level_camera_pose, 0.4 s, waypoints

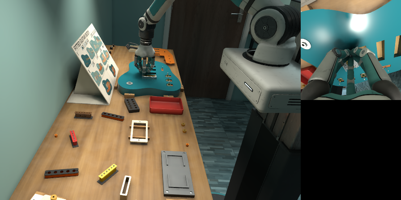R 5 532 1266, 0 100 0, 96 0 29, 11, tips 0 -13 147, 13 -5 147, 9 10 147, -8 10 146, -13 -3 147. Base. Camera 600, 4 49 87, 100 -7 0
R501633567500600500596500529011t500500500i500500500m500500500r500500500l500500500 B500500500

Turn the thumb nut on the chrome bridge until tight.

R501633567500600500598500518000t500505497i494505496m495496497r503495498l508500496
